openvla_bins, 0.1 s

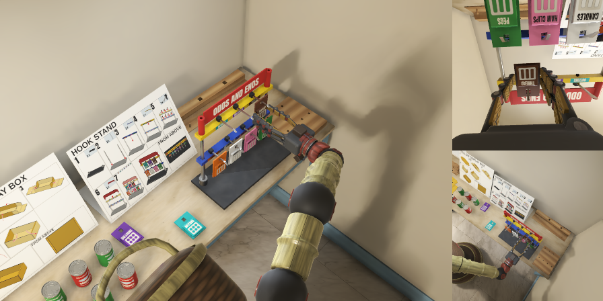R 132 -120 1695, -71 -56 43, -70 55 -46, 61. Base. Camera 1481, 1 -63 -78

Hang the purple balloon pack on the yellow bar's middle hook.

128 128 128 128 128 128 119 128 128 128
